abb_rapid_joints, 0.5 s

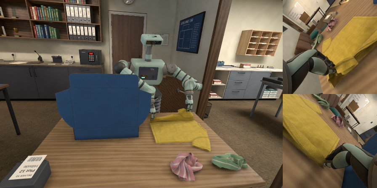R joints 104 33 -110 99 -142 67 -92, 512 -23 45, -9 1 -100, 100 0 -9, 0, tips 14 33 106, 18 44 106, 5 42 105. L joints 40 56 -27 117 77 -106 82, 501 251 105, -9 0 -100, -100 0 9, 0, tips 12 -32 106, 18 -43 106, 3 -42 105. Torso joints 228. Base. Camera 1380 -241 566, -93 14 -35, 13 99 5
T_ROB_R: MoveAbsJ [104.1,32.8,-109.7,99.4,-141.9,66.6,-91.8], vmax, fine, tool0;
T_ROB_R: g_MoveTo 0.0;
T_ROB_R: Set_thumb [13.7,32.7,105.5];
T_ROB_R: Set_index [17.7,43.8,105.9];
T_ROB_R: Set_middle [4.5,42.5,104.8];
T_ROB_L: MoveAbsJ [40.3,56.5,-26.6,117.4,77.3,-105.6,81.7], vmax, fine, tool0;
T_ROB_L: g_MoveTo 0.0;
T_ROB_L: Set_thumb [12.0,-31.8,105.5];
T_ROB_L: Set_index [18.0,-42.8,105.7];
T_ROB_L: Set_middle [3.2,-41.8,105.4];
Set_torso [227.7];
Set_base [0.0,0.0,0.0];

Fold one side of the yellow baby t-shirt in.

T_ROB_R: MoveAbsJ [104.1,33.0,-110.0,101.1,-142.9,67.4,-90.5], vmax, fine, tool0;
T_ROB_R: Set_thumb [16.4,64.1,89.8];
T_ROB_R: Set_index [15.5,23.2,95.4];
T_ROB_R: Set_middle [4.1,33.5,99.9];
T_ROB_L: MoveAbsJ [39.5,57.0,-26.6,118.7,77.4,-105.7,82.5], vmax, fine, tool0;
T_ROB_L: Set_thumb [16.3,-64.0,89.8];
T_ROB_L: Set_index [15.5,-22.9,95.4];
T_ROB_L: Set_middle [4.3,-32.6,100.0];
Set_base [6.3,0.0,0.0];
